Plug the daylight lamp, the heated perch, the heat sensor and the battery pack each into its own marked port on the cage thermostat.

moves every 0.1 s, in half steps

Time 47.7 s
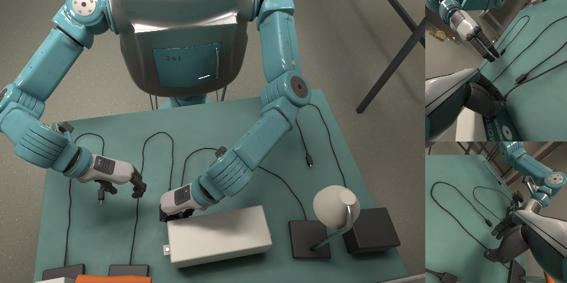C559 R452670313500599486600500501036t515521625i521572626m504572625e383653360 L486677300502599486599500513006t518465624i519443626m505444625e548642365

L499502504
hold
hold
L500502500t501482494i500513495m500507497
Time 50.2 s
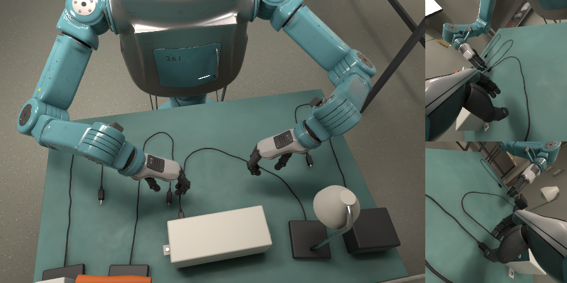C559 R477676317500599486600500502036t515521625i521572626m504572625e398658354 L539669329501599486599500511036t515479624i521427626m505427626e599648393

L594504545500502500500e553488570
L594504545
L593506542
L587508541
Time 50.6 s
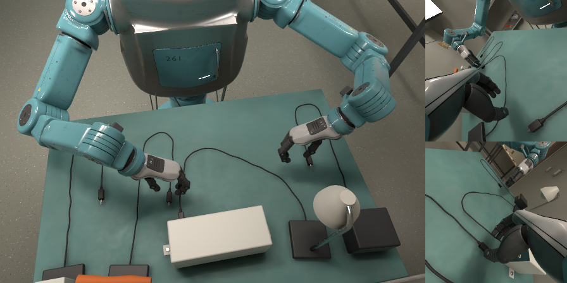C559 R477676317500599486600500502036t515521625i521572626m504572625e398658354 L561670340501599486599500510036t515479624i521427626m505427626e609646408

L572516534
L554524525502502499500
L532526514
L513522505
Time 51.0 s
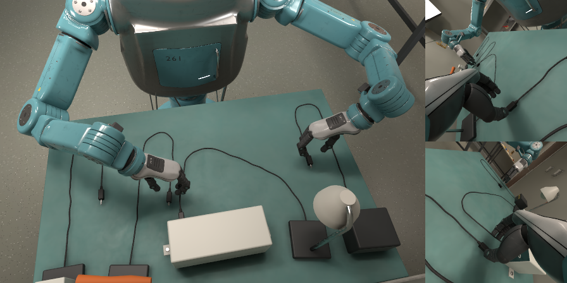C559 R477676317500599486600500502036t515521625i521572626m504572625e398658354 L573674345501599487600500509036t515479624i521427626m505427626e612645417

L503514503500500500500
hold
hold
hold
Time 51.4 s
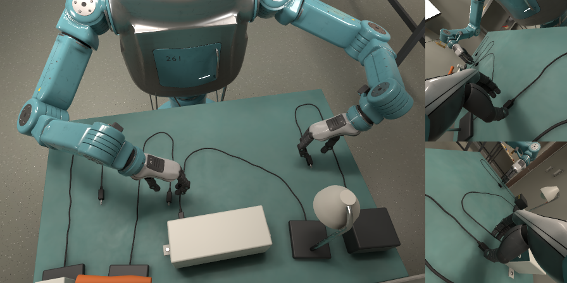C559 R477676317500599486600500502036t515521625i521572626m504572625e398658354 L574676346501599487600500509036t515479624i521427626m505427626e613645417

R500506500500498500500t500506500i500495500m500495500
R500514500
R500524500500498500500t500502500i500498500m500499500
R500532498500498500500t501510498i500493498m500497499
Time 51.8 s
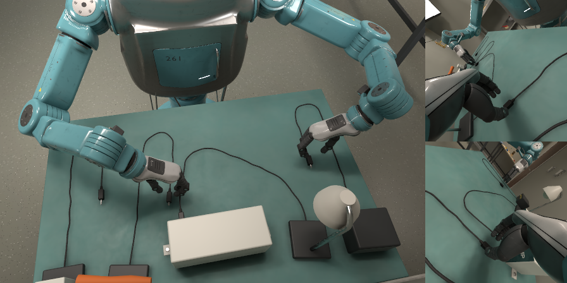C559 R477679317500599486600500504027t515526625i521568626m504569625e398659354 L574676346501599487600500509036t515479624i521427626m505427626e613645417

R500534498500496500500t500501500i500499500m500498500
R500530500m500498500
R500522502
R500514500
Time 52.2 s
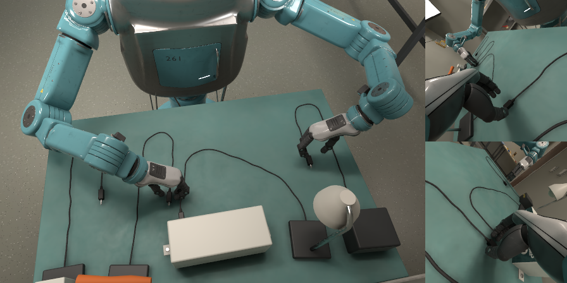C559 R477685317501599486600500505024t515528624i521567626m504567625e397662356 L574676346501599487600500509036t515479624i521427626m505427626e613645417

hold
hold
R500502500
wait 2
Rt500505500i500494500m500495500
hold
Rt500505500i500493500m500495500
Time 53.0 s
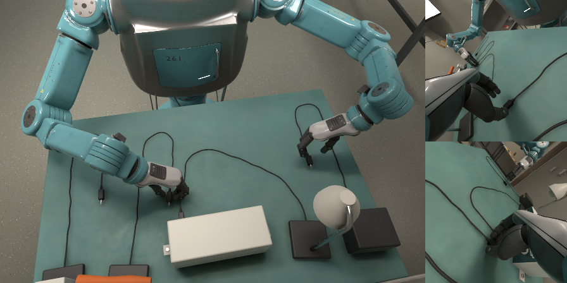C559 R477685317501599486600500505020t515530625i521564626m504564625e397662356 L574676346501599487600500509036t515479624i521427626m505427626e613645417

Rt500505500i500493500m500495500
Rt500505500i500493500m500495500
Rt500505500i500492499m500495500
Rt500502500i500495499m500499500
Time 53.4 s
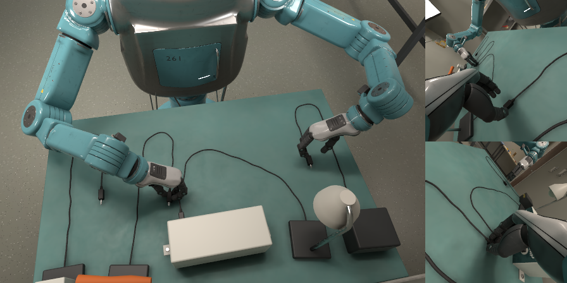C559 R477685317501599486600500505010t515533625i521558627m504558626e397662356 L574676346501599487600500509036t515479624i521427626m505427626e613645417

Rt500510497i499491497m500496499
Rt501518494i499486495m500494497
Rt502522492i499483494m500492497
R500496500500498500500
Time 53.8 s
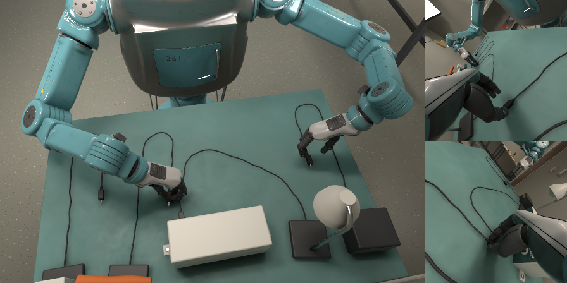C559 R477685317501599486600500505008t515534625i522556626m504557626e397662356 L574676346501599487600500509036t515479624i521427626m505427626e613645417

R504482499
R518460500498496500500t502522492
R537436500498494500500
R564438501500494500500
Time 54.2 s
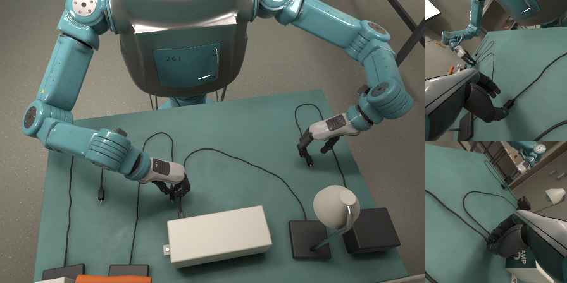C559 R481677317502599486600500508008t515534625i523555627m504557626e401659353 L574676346501599487600500509036t515479624i521427626m505427626e613645417

R590458501500492500500
R606478502500492500500
R612488504500492500500
R613492502500492500500
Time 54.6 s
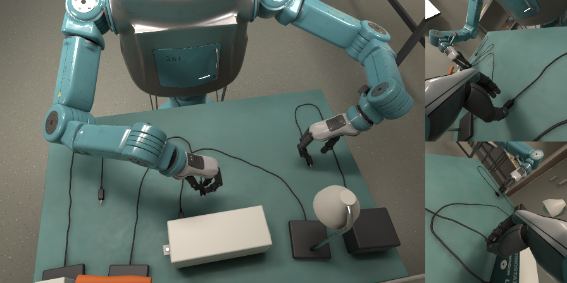C559 R501671318502599487599500514008t514534625i523555627m504557626e420654347 L574676346501599487600500509036t515479624i521427626m505427626e613645417

R611496501498492500500
R596506494498494500500
R571522480
R543532473
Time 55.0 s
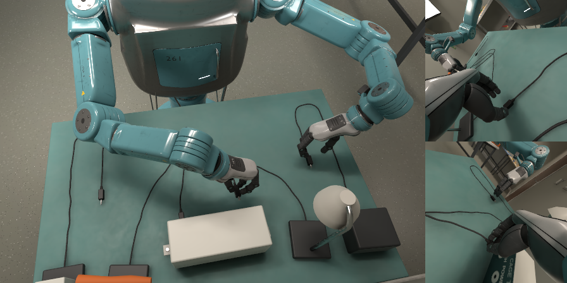C559 R521672316502599486598501518008t514534625i523555627m504557626e439649346 L574676346501599487600500509036t515479624i521427626m505427626e613645417

R520530476
R506518485
hold
hold
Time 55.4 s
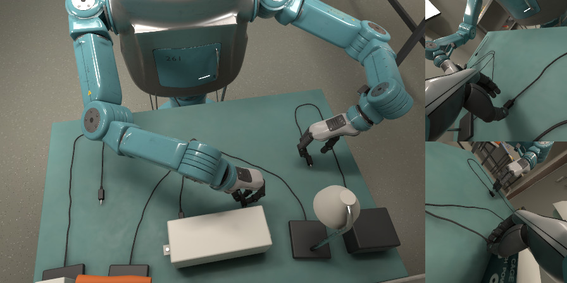C559 R524677313502599486598500518008t514534625i523555627m504557626e442649347 L574676346501599487600500509036t515479624i521427626m505427626e613645417

hold
R501500496502504500500
R502500490502510499500
R505500489502508499500
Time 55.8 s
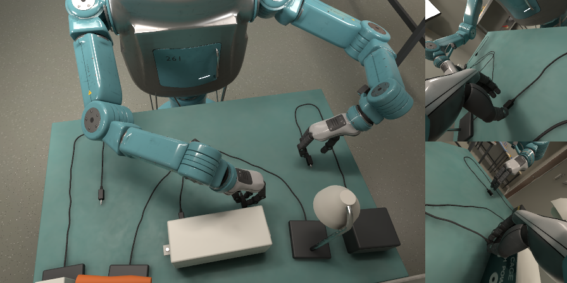C559 R524677311502599487599500514008t514534625i523555627m504557626e442649347 L574676346501599487600500509036t515479624i521427626m505427626e613645417

R502500490
R502498492
R502498492
R502500492
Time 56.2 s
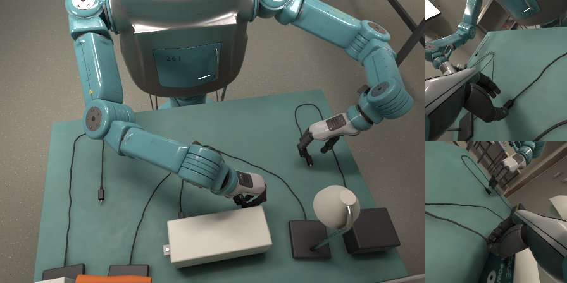C559 R525676310502599488599499513008t515534625i523556627m504557626e443648347 L574676346501599487600500509036t515479624i521427626m505427626e613645417

R502500492
hold
hold
hold
R499502494
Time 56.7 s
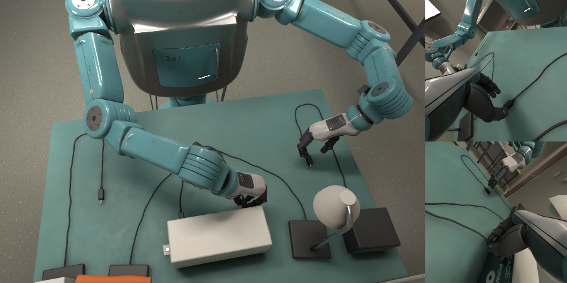C559 R525676310502599488599499513007t516534625i523556627m504557626e444647347 L574676346501599487600500509036t515479624i521427626m505427626e613645417

R500502492
R500502490
R500502490
hold
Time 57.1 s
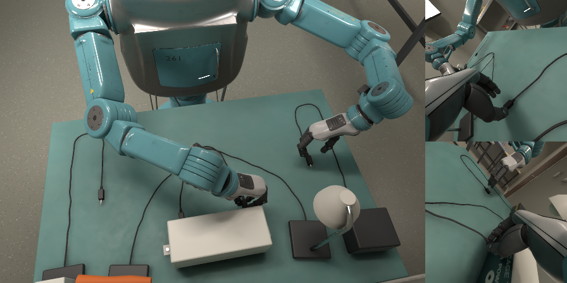C559 R525676309502599488599499514007t516534625i523556627m504557626e444647347 L574676346501599487600500509036t515479624i521427626m505427626e613645417

R500502492
Rt499522492i497484493
hold
hold
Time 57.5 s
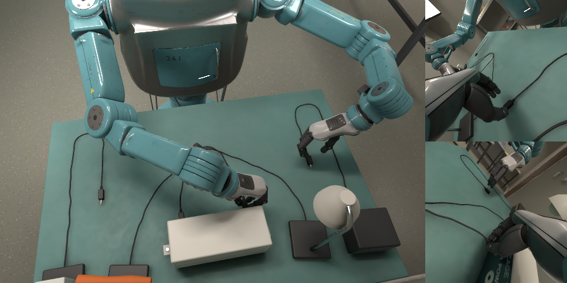C559 R525676309502599488599499514007t517534625i522556627m504557626e445647347 L574676346501599487600500509036t515479624i521427626m505427626e613645417

R498502491t499528489i497480491m501492496
R496502489t499529488i498479491m501491496
R497502487
R497502485e499484496
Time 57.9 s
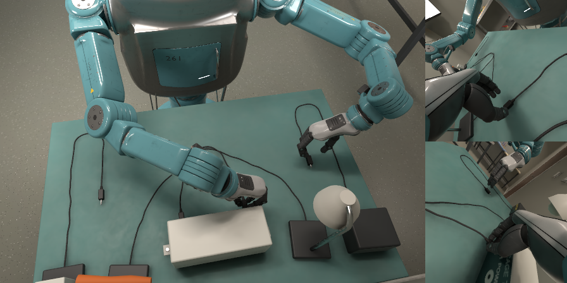C559 R525676309502599488599499514007t516535625i519556626m504557626e445647347 L574676346501599487600500509036t515479624i521427626m505427626e613645417

R496504481i501478490e497480495
R495504478e499484496
R495504478e501490496
R495506478498502501500t495529488
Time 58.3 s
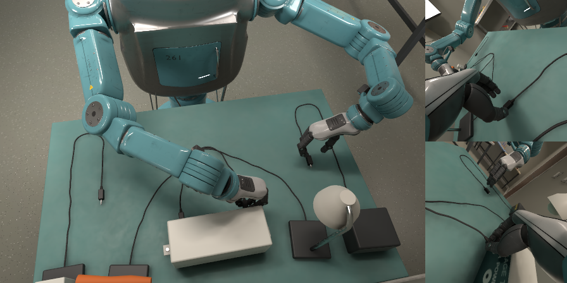C559 R525676308502599488599499514007t519535625i520556626m504557626e445644347 L574676346501599487600500509036t515479624i521427626m505427626e613645417

R495506478
Rt500529488i499479491m500491495
R494504482
hold
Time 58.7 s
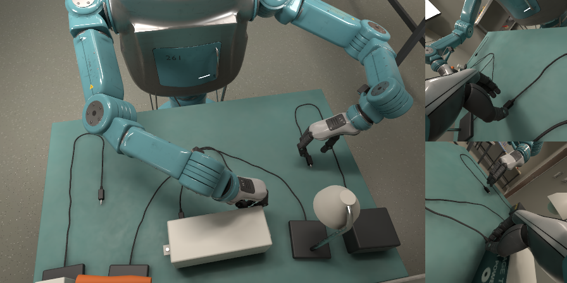C559 R525676307502599488599500515007t519535625i522556627m505557625e445643347 L574676346501599487600500509036t515479624i521427626m505427626e613645417

hold
R496504489 L499506496t500495500i500506499m499506499
R497504493 L499514496t500493499m500503499
R497504497 L499526498t500498500i500503500m500502500
R498504501 L500534498t500498500i500501500m500501500
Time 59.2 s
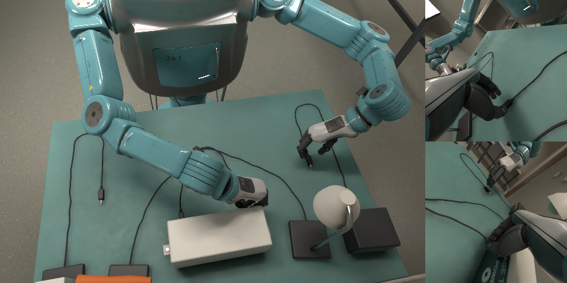C559 R525676307502599487599500514007t519535625i522556627m504557625e444644347 L573678346501599487600500509027t516474624i521433625m504431625e612646418

R498502501 L500534498t501489497i500507498m500504499
R499502504 L498530500498502500500t499500500i500501500m500501500
L500522502t500492498i500506499m500503499
L500514500t499505502i500497501m500500501
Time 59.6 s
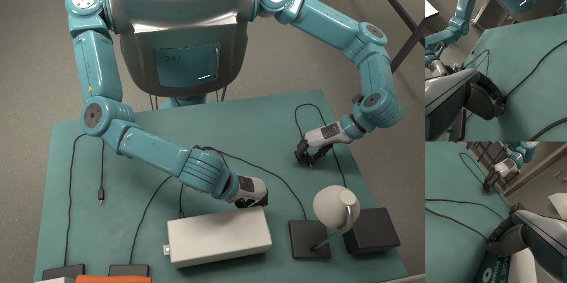C559 R525676307502599487599500514007t518535625i522556627m504557625e444644346 L573685345501599486600500508020t515470623i521436625m504433625e612648419

Lt500496500i500502500m500502500
Lt500505502i500496501m500499501
hold
Lm500499500
